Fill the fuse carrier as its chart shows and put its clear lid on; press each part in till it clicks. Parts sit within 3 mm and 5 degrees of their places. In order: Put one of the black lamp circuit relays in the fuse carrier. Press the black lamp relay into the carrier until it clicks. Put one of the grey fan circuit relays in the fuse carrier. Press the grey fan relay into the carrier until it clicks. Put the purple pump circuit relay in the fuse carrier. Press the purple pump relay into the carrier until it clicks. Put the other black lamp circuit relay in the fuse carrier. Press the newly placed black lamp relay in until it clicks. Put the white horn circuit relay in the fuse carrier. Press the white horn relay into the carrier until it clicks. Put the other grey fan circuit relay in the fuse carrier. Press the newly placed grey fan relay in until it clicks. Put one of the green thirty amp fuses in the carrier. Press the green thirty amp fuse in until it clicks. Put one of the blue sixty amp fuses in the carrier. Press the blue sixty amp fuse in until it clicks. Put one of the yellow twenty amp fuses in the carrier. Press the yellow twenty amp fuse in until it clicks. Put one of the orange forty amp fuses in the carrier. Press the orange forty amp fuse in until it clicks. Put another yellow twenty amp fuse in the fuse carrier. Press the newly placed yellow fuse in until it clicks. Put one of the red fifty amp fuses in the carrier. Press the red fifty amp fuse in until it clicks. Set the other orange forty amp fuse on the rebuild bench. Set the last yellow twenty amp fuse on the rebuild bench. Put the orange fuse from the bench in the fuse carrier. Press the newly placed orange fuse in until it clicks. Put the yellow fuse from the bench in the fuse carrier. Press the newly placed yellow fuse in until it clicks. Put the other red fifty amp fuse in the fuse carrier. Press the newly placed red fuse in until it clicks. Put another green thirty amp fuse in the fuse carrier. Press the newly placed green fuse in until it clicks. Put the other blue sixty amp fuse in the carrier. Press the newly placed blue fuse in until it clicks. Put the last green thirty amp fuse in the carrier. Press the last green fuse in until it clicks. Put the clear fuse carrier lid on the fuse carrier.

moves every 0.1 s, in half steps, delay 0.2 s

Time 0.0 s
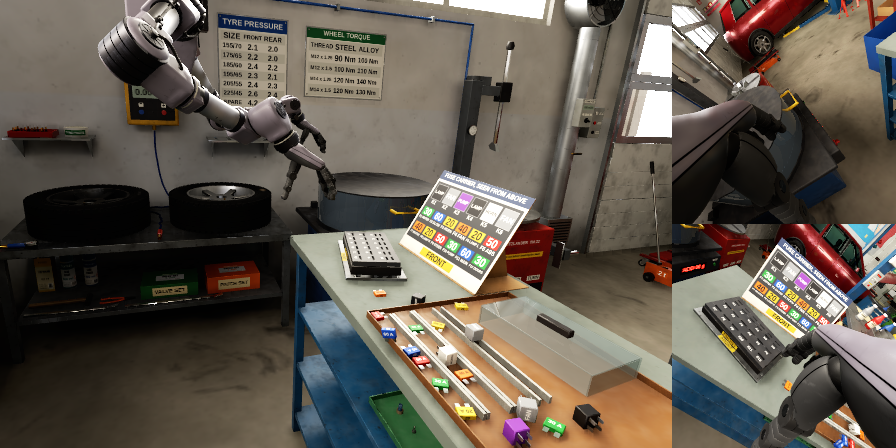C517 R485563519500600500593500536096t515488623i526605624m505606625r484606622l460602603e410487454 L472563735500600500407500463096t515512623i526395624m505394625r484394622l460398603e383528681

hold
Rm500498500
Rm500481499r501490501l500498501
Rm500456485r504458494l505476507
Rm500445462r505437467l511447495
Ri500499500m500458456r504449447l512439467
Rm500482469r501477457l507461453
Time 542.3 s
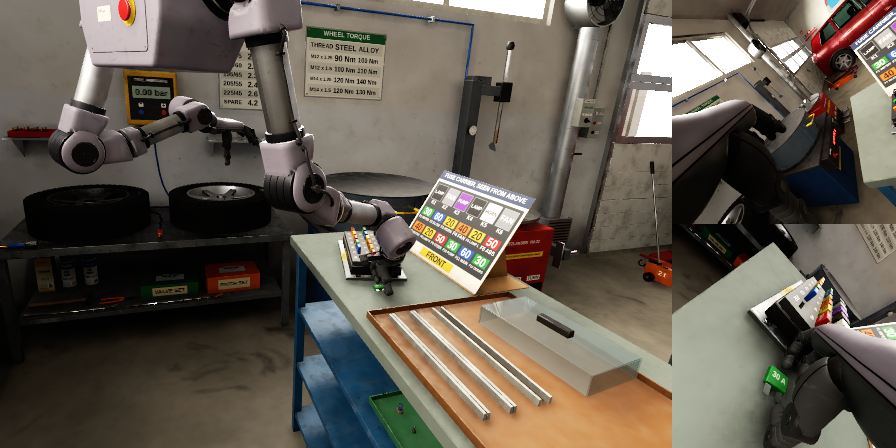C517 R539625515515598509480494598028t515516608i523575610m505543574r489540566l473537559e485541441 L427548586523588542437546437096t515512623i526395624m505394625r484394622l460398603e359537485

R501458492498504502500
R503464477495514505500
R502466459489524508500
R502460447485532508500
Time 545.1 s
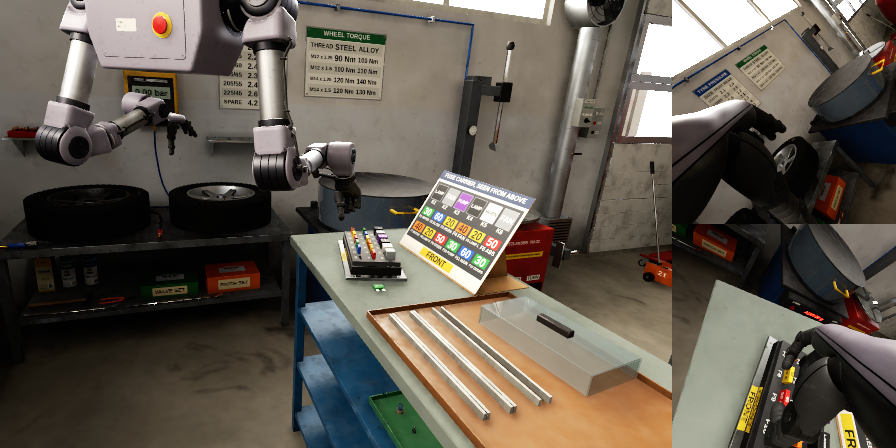C517 R507594574508598481512518598026t515518608i523574610m505543574r489540566l473537559e471541481 L363548624505588548467547418096t515512623i526395624m505394625r484394622l460398603e341537503

B516518531
B508508515
hold
hold
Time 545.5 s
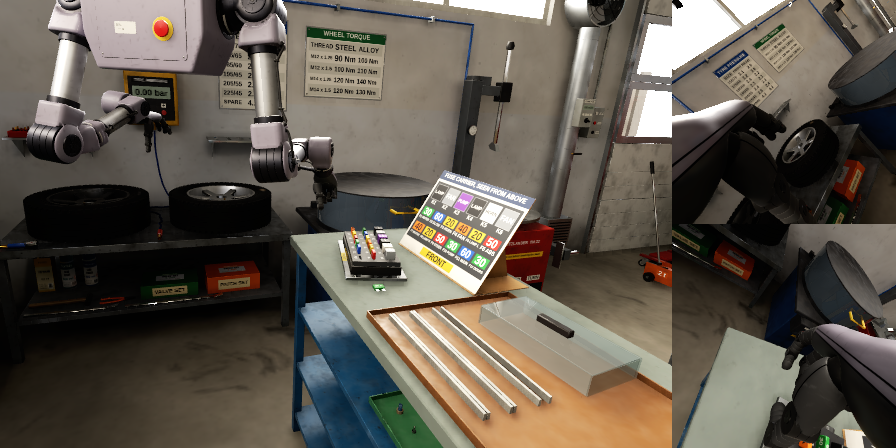C517 R491594596510598482501518598026t515518608i523574610m505543574r489540566l473537559e465541503 L342548629500588548477547415096t515512623i526395624m505394625r484394622l460398603e333537508

hold
hold
hold
hold
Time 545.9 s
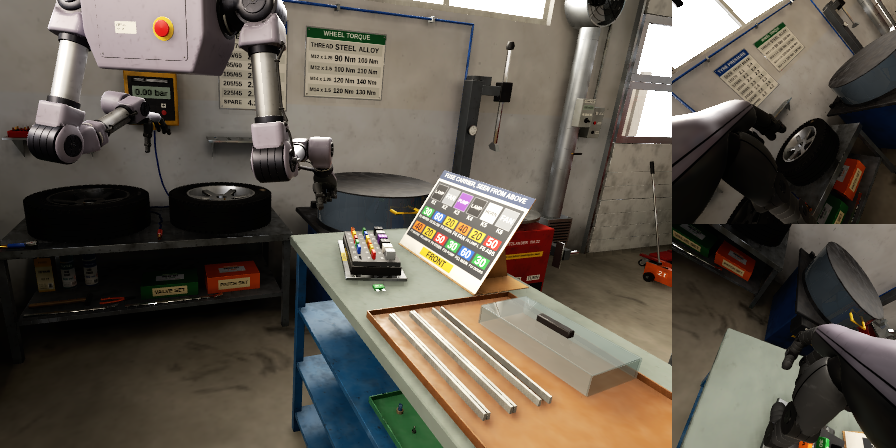C517 R491594595510598482501518598026t515518608i523574610m505543574r489540566l473537559e465541503 L343548629499588548477546415096t515512623i526395624m505394625r484394622l460398603e333537508

R514500474497512496500t500502500i500498500
R529498447495524493500t500503499i500497499
R543500421494536489500t500501500i500499500
R548498412494542485500t500501500i500499500
R554498399493546483500t500504500i500496499m500500498r500500499l500501498
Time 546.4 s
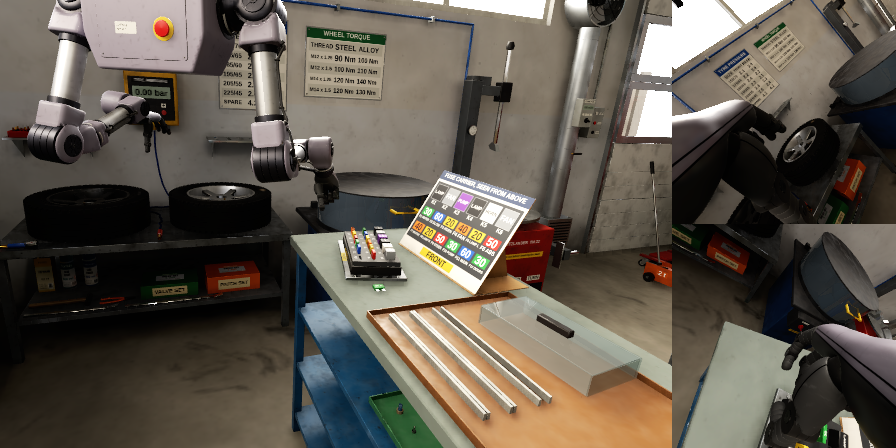C517 R494594590511597479509520598024t516520608i523573610m505543574r489540566l473537559e466540499 L343548629499588548477546415096t515512623i526395624m505394625r484394622l460398603e333537508

R555498393493546481500t500501500i500499500m500501500r500500501l500501500
R559498388495548479500
R558498386497548476500t500498500i500502501r500500501l500500501
R557500389497548476500m500500501
